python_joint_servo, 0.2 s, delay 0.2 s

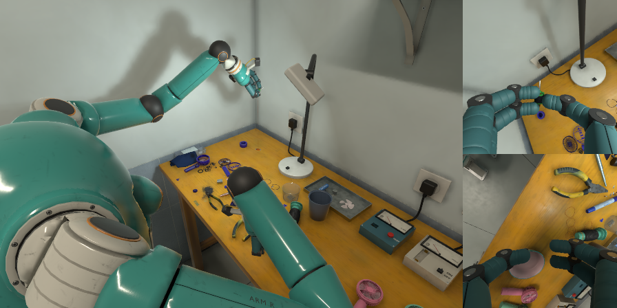R joints 59 52 -49 133 53 -97 42, 397 -131 122, 30 9 -95, 74 61 29, 24, tips 0 -21 129, 12 20 130, -12 20 130. L joints 74 44 -14 77 37 -85 72, 726 299 321, 69 0 -72, -45 -78 -44, 2, tips 0 12 129, 12 -8 130, -12 -8 130. Torso joints 455. Camera 81 -499 690, 45 71 -54, 83 -56 -5
right.servo_j([1.027, 0.912, -0.851, 2.319, 0.933, -1.687, 0.724])
right.gripper.move(0.024)
right.move_thumb(0.000, -0.021, 0.129)
right.move_index(0.012, 0.020, 0.130)
right.move_middle(-0.012, 0.020, 0.130)
left.servo_j([1.286, 0.759, -0.246, 1.343, 0.648, -1.483, 1.250])
left.gripper.move(0.002)
left.move_thumb(0.000, 0.012, 0.129)
left.move_index(0.012, -0.008, 0.130)
left.move_middle(-0.012, -0.008, 0.130)
torso.move(0.455)

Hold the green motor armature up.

left.servo_j([1.290, 0.759, -0.246, 1.342, 0.648, -1.486, 1.250])
left.gripper.move(0.000)
left.move_thumb(0.000, 0.006, 0.126)
left.move_index(0.012, -0.005, 0.129)
left.move_middle(-0.012, -0.004, 0.127)
